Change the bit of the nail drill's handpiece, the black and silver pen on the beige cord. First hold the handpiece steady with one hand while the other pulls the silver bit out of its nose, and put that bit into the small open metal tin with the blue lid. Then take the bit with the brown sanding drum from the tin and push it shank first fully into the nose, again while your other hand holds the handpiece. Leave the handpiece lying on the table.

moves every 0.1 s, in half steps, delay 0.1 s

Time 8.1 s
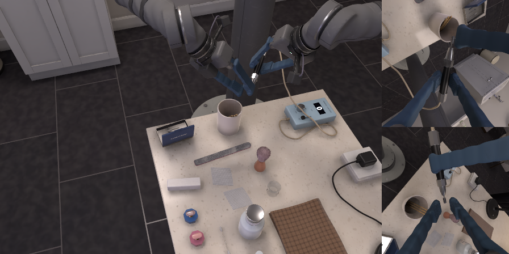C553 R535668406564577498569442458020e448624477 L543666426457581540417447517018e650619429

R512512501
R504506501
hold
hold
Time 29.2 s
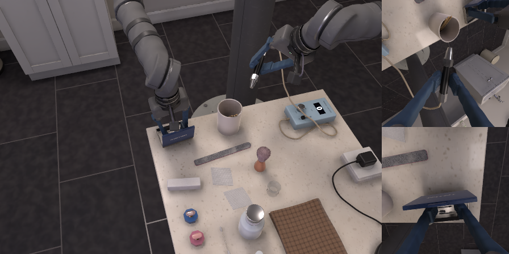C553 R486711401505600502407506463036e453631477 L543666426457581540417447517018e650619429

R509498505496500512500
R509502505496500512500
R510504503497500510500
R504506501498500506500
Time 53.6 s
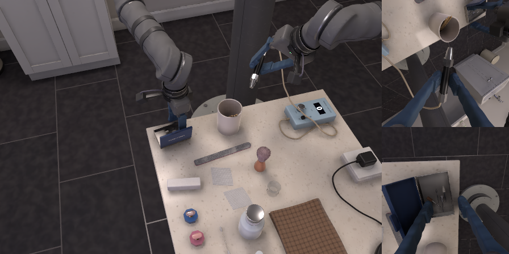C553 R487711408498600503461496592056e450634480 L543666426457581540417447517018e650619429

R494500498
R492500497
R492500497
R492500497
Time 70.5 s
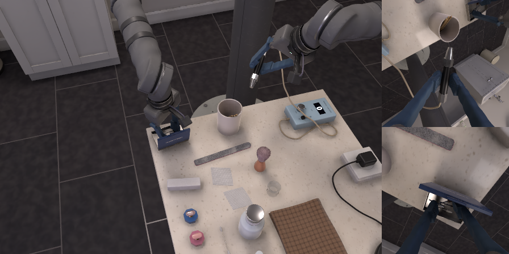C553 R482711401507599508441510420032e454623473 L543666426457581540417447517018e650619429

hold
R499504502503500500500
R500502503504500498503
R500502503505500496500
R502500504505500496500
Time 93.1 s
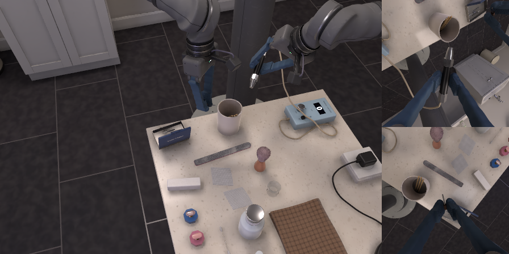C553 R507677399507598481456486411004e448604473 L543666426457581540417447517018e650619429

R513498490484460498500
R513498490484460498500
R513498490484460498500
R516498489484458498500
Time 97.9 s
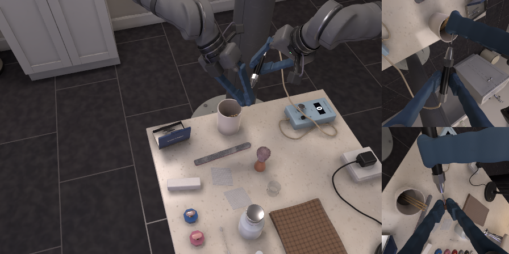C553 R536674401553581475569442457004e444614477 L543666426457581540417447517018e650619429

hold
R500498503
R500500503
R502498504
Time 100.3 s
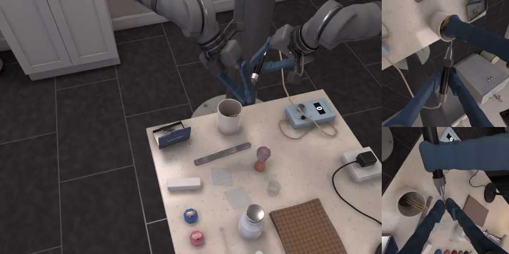C553 R537673402553581475569442457004e443614478 L543666427457581540417447517018e650619429

hold
R498502496
hold
hold
R500500503
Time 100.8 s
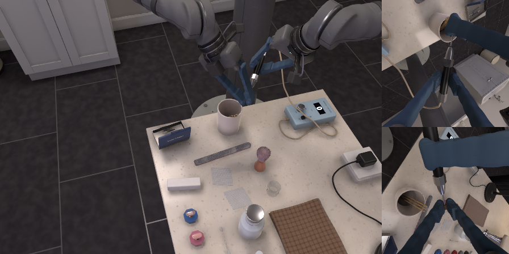C553 R536674402553581475569442457004e444614477 L543666426457581540417447517018e650619429

hold
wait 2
R500498500
hold
R502498501
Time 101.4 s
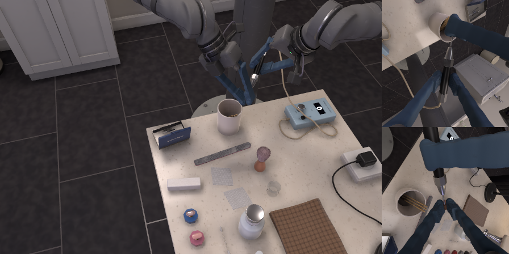C553 R536674402553581475569442457004e443614478 L543666426457581540417447517018e650619429

R500498503
R500498503
R502498501
R502500501
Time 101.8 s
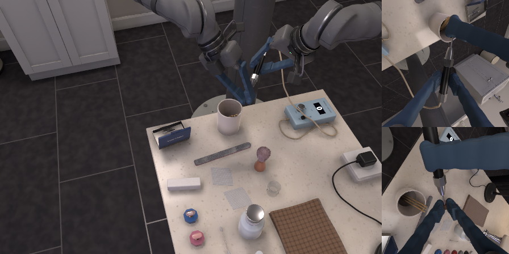C553 R536673402553581475569442457004e443614478 L543666426457581540417447517018e650619429

hold
R500500503
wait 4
R502500504
hold
R502498504
R502498504
hold
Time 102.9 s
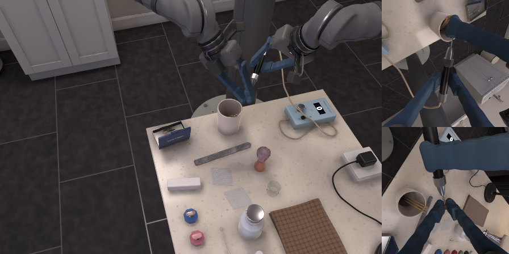C553 R537673403552581474569442457004e443614478 L544666427457581540417447517018e650619429

hold
R502500501
hold
R501500498
hold
R500502500
hold
R502502501
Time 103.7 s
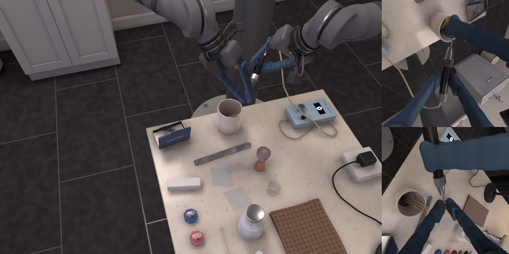C553 R537673402553581475569442457004e443614478 L543666426457581540417447516018e650619429

hold
hold
R502500501
R502500504
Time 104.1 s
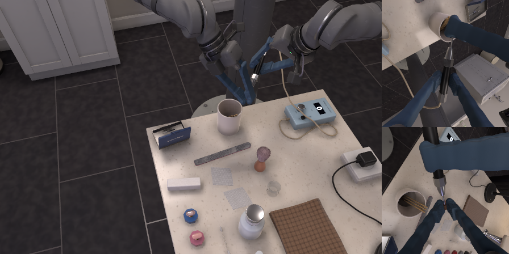C553 R537674402553581475569442457004e443614478 L543666426457581540416447516018e650619429

R502498504
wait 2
R502500501
R500500500
R500502497
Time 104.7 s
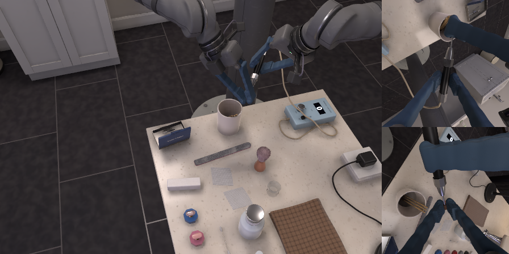C553 R537674402552581475569442457004e443614478 L543666427457581540417447517018e650619429

R498502496
hold
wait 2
R500500500
hold
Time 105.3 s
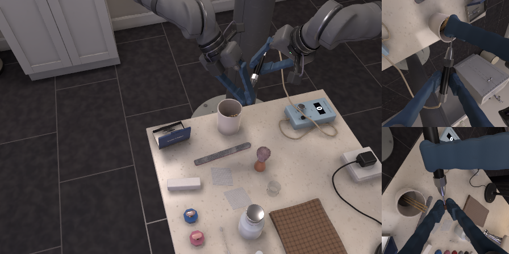C553 R537674402553581475569442457004e444614477 L543666426457581540417447517018e650619429

hold
R502498501
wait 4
R502500501
R500500503
hold
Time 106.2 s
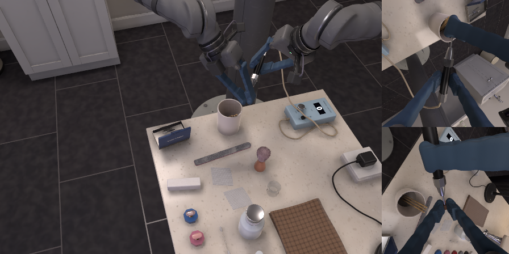C553 R537674402553581475569442457004e444614477 L543666426457581540417447517018e650619429

hold
R500498500
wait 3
R502500504
R502498507
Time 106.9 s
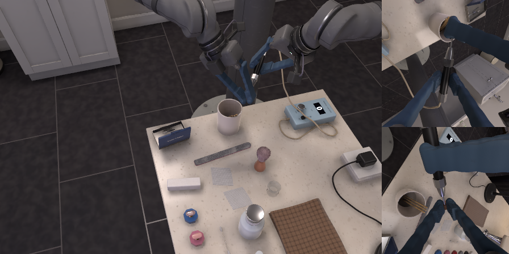C553 R537673403553581475569442457004e443614478 L543666426457581540417447517018e650619429

R504498508
R502498507
R504498508
R503496510
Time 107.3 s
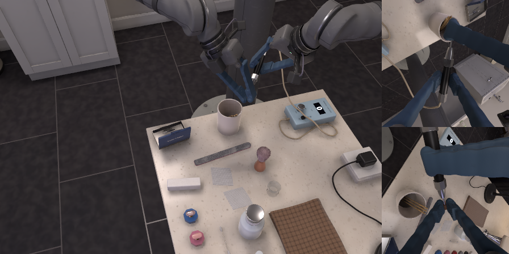C553 R537673404552581475569442457004e443614478 L543666426457581540417447517018e650619429

hold
R504498505
hold
hold
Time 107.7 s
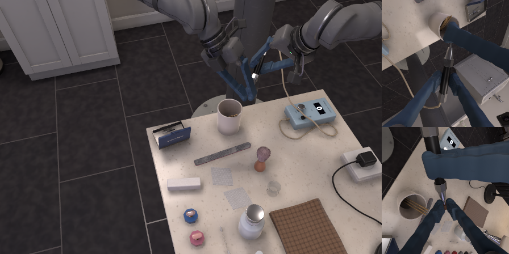C553 R538673405552581475569442457004e443614478 L543666426457581540417447517018e650619429

hold
R502500501500500500510
R502500501500500500505
hold
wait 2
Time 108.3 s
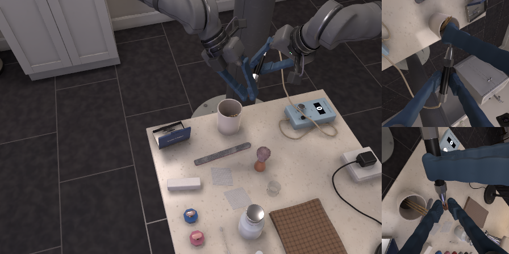C553 R538673405553581475569442457011e443614478 L543666426457581540417447516018e650619429

hold
R497500498
R495500494
R493500490
R491498488
R495500491
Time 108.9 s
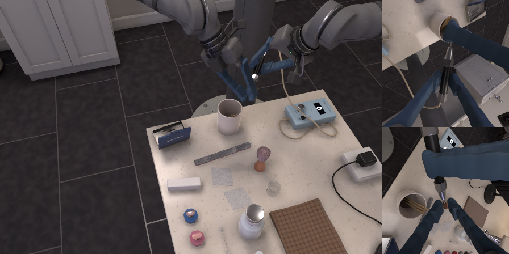C553 R537673404553581475569442457011e443614478 L543666426457581540417447517018e650619429

hold
R500500497
hold
hold
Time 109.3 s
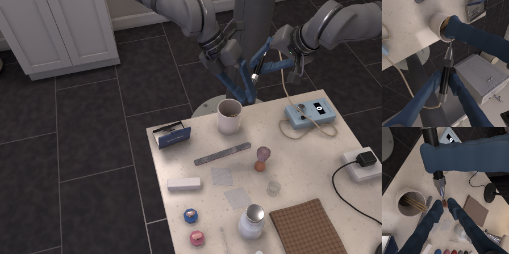C553 R537673402553581475569442457011e443614478 L543666426457581540417447517018e650619429

R500500500500500500489
hold
hold
hold
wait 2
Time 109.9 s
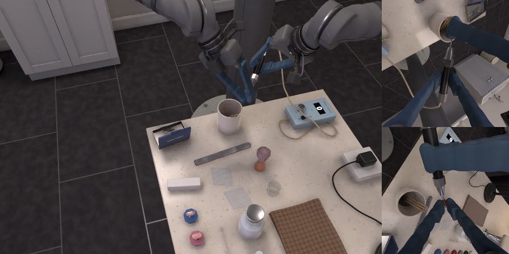C553 R537673402553581475569442457005e443613478 L543666426457581540417447517018e650619429

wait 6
R500500503
R501498506
R502498507
R504498508
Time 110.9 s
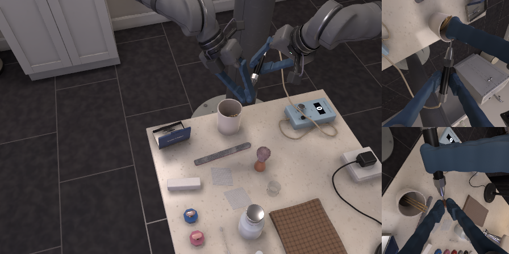C553 R537673403552581474569442457004e443613478 L543666427457581540417447517018e650619429

R504498511
R506496512
R506496512
R506496512
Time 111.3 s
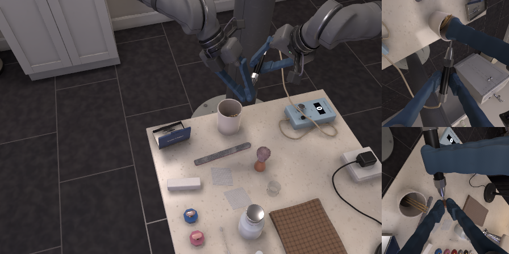C553 R537672404552581474569442457004e442613478 L544665427457581540417447517018e650619429

R507496513
R506494515
R508494516
R507494513
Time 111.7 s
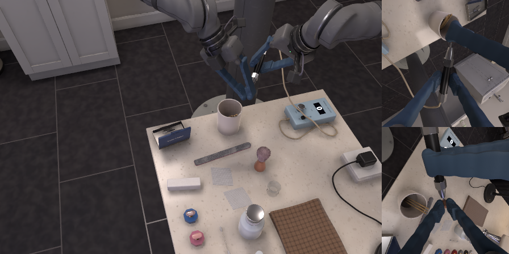C553 R537672405552581474569442457004e442613478 L544665427457581540417447517018e650619429

R506496512
R506496512
hold
hold
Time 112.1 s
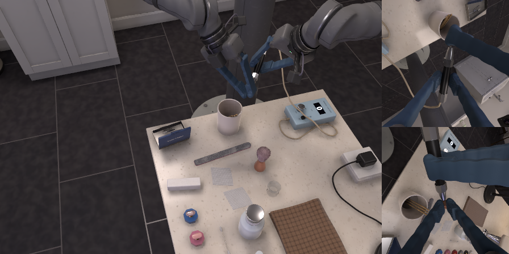C553 R537672406552581474569442457004e441613479 L544665427457581540417447517018e650619429

hold
R505498504
R504500501
R501500498
R500500497
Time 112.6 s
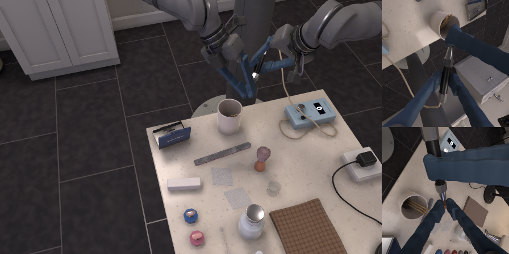C553 R538672406552581474569442457004e442613479 L544666427457581540416447516018e650619429

R499502494
R498502493
hold
hold
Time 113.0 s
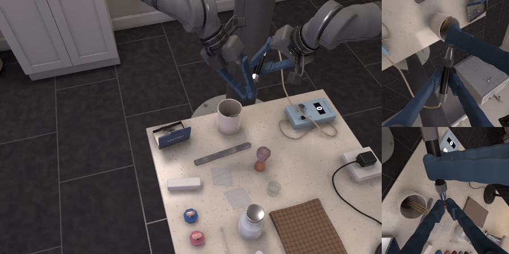C553 R537672405553581475569442457004e442613478 L543666426457581540416447516018e650619429

hold
R500502497500500500510
hold
R498500499
R498500499
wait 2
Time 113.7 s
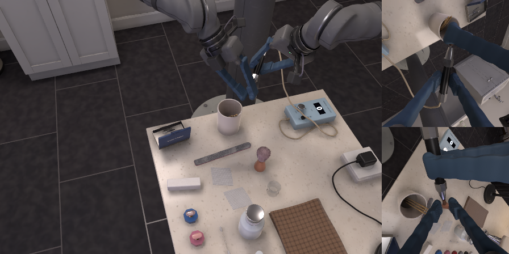C553 R537672405553581475569442457016e442613478 L543666426457581540417447517018e650619429

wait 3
R495498494
R485496483
R463482466
R446470458
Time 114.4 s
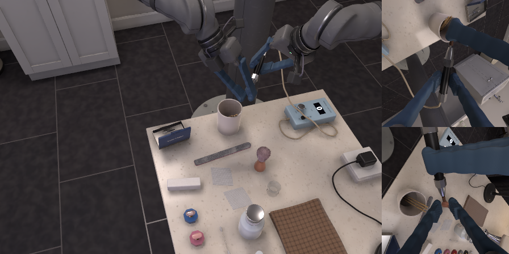C553 R536672403553581475569442457016e442613478 L543666426457581540417447517018e650619429

R453472466
hold
hold
hold
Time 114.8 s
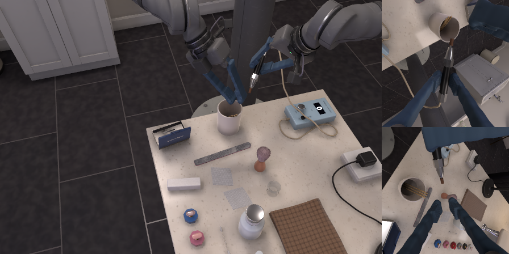C553 R529668398553581475569442457016e441611479 L543666426457581540417447517018e650619429

R469486514500502500508 L509512479495490491500
R437474530500502500516 L519526456490482480500
R411464543 L525534441487476475500
R409464546500498500524 L526536437486474472500
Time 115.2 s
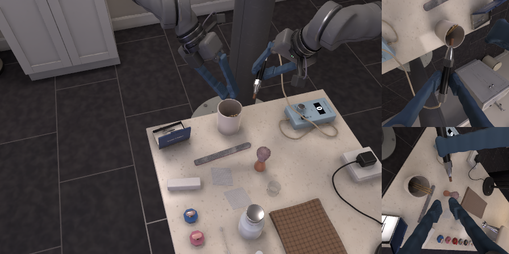C553 R522665401552581474569442457016e437609482 L545668422460585534412454512018e650618429

R409464546500498500500 L528538438485474471500
R414464542 L528536438485474471500
R441476530 L528536438485474471500
R473488515 L529536436484474472500
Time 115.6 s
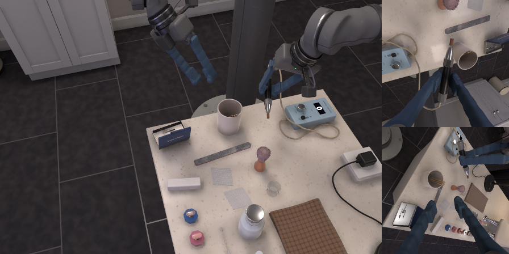C553 R506658409553581474569441457040e425606493 L550675410472594521404471501018e647616427

L529536436484474472500
R497500500 L528536438485474473500
L527538442485474473500
L523540447487476475500
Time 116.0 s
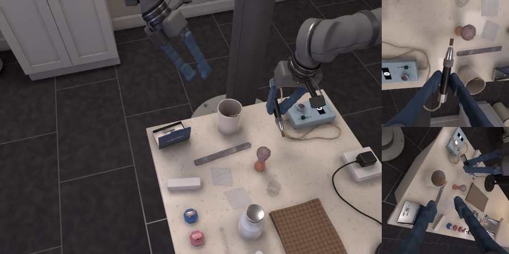C553 R504657410553581474569442457040e423605496 L556682399486599509402487487018e643614425

L521546456489480479500
L517550465491486483500
L511558476493490490500
L507564485495494494500
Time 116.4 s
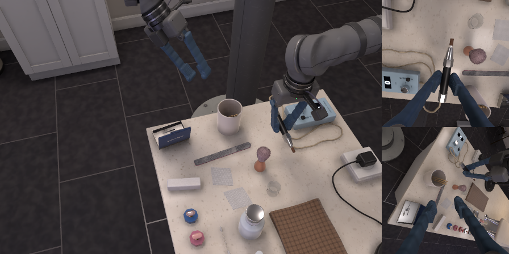C553 R504657410553581475569442457040e423605496 L559691392498600502403498476018e637614423

L503570492
L501568498
L500548500
L500522500
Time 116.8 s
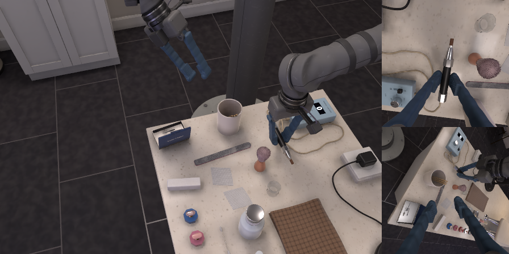C553 R504657410553581475569442457040e423605496 L560703390500600500404500474018e635620423

hold
hold
L500510500
L500522500
L502528501
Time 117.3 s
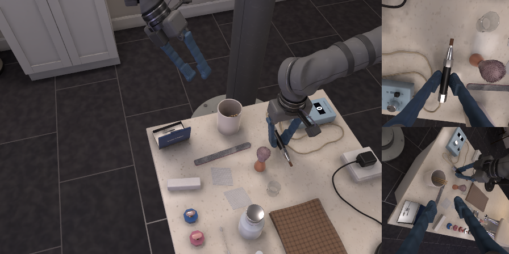C553 R504657410553581475569442457040e423605496 L560705390500600500403500474018e634621423

L502528501
L500522500
L498518499
L498514499
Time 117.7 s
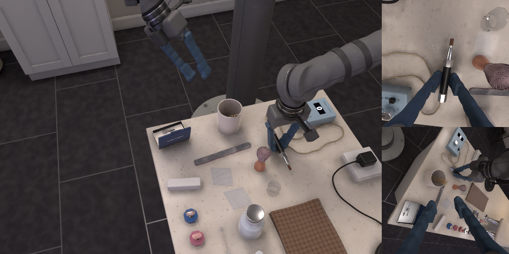C553 R504657410553581475569442457040e423605496 L560710390500600500403500474018e634624424

L499512502
hold
hold
L500500500
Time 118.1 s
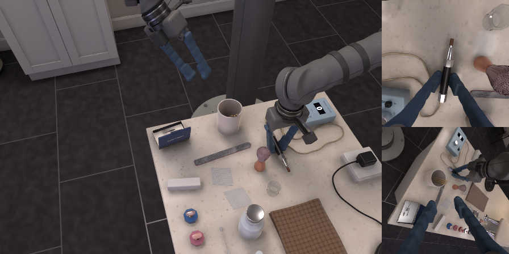C553 R504657410553581475569442457040e423605496 L560712390500600500403500474018e633625424

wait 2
L501500498500500500511
hold
L500500500
hold
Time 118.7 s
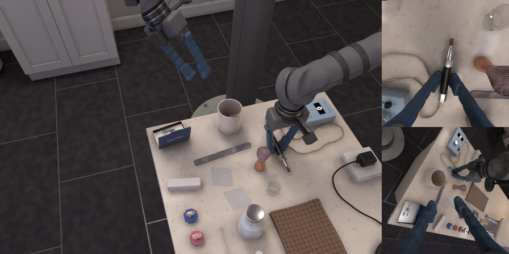C553 R504657410553581475569442457040e423605496 L560712390500600500403500474026e633625424

hold
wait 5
L500490500
L500472500
L500448500
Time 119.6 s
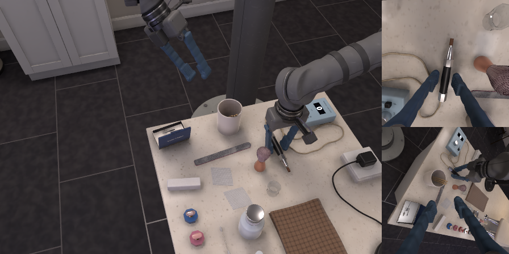C553 R504657410553581475569442457040e423605496 L560712390500600500403500474029e633625424

L500424500e512466494
L500402500e513456493
L500386500
L500376500
